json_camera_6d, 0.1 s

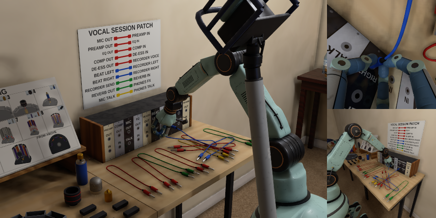R -21 117 1855, -32 73 60, -53 39 -76, 6, tips 0 -16 144, 7 7 144, -4 7 143. Base. Camera 782, 0 -94 -33
{"arm": {"position": [-0.021, 0.117, 1.855], "rotation": [0.786, 0.562, -0.258, -0.526, 0.389, -0.756], "gripper": 0.006, "thumb": [0.000, -0.016, 0.144], "index": [0.007, 0.007, 0.144], "middle": [-0.004, 0.007, 0.143]}, "base": [0.000, 0.000, 0.000]}

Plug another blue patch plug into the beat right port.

{"arm": {"position": [-0.022, 0.117, 1.856], "rotation": [0.786, 0.564, -0.251, -0.523, 0.391, -0.757], "gripper": 0.000, "thumb": [0.000, -0.013, 0.143], "index": [0.004, 0.005, 0.141], "middle": [0.000, 0.004, 0.141]}, "base": [0.000, 0.000, 0.000]}
